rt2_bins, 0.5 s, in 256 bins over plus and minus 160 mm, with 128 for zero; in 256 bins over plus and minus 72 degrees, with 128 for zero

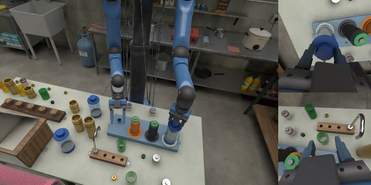R 591 -207 193, 71 -4 -70, -5 -100 0, 54. L 645 101 220, 0 0 -100, -62 -78 0, 54. Base. Camera 1099 -192 925, -70 12 -70, 12 99 6

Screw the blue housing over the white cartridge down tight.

0 128 128 128 128 128 128 109 128 128 128 128 128 224 109 128 128 128
